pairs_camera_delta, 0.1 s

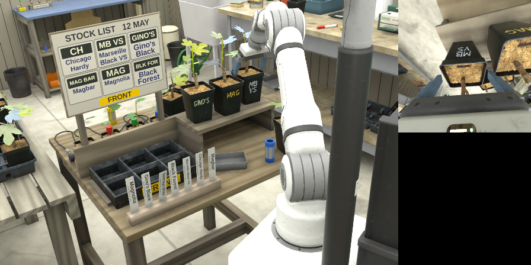R 192 -244 1699, -14 62 77, -89 26 -37, 110. Base. Camera 822, -7 -89 -45

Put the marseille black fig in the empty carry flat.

position x=-2 y=+10 z=+14 rotation rx=+0.0 ry=+0.0 rz=+0.0 | base forward=+0 left=+0 turn_left=+0.0
